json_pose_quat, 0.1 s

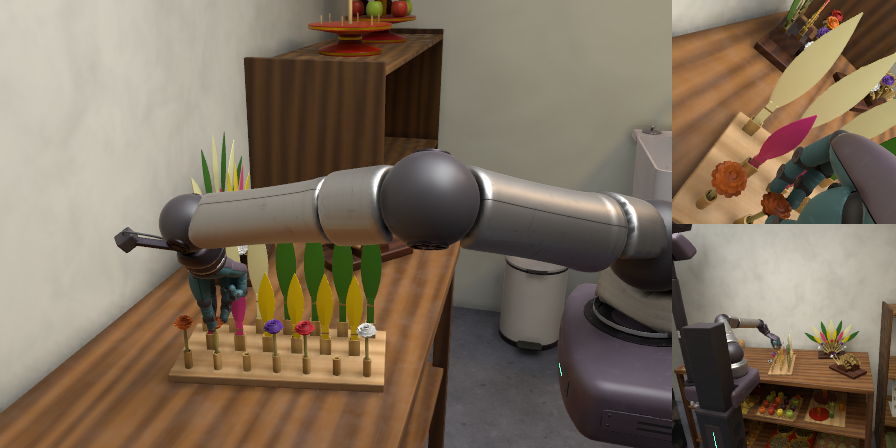R 678 24 110, 0 0 -100, 20 -98 0, 15, tips 14 38 125, 23 69 126, 2 66 126, -10 40 66, -21 39 60. Base. Camera 222 847 619, 27 -89 -35, -96 -29 -1
{"arm": {"position": [0.678, 0.024, 0.110], "rotation": [0.000, 0.995, 0.100, -0.001], "gripper": 0.015, "thumb": [0.014, 0.038, 0.125], "index": [0.023, 0.069, 0.126], "middle": [0.002, 0.066, 0.126], "ring": [-0.010, 0.040, 0.066], "little": [-0.021, 0.039, 0.060]}, "base": [0.000, 0.000, 0.000]}

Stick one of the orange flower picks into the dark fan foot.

{"arm": {"position": [0.679, 0.024, 0.142], "rotation": [0.001, 0.995, 0.100, -0.001], "gripper": 0.000, "thumb": [0.015, 0.056, 0.118], "index": [0.023, 0.061, 0.125], "middle": [0.003, 0.058, 0.123], "little": [-0.021, 0.040, 0.060]}}
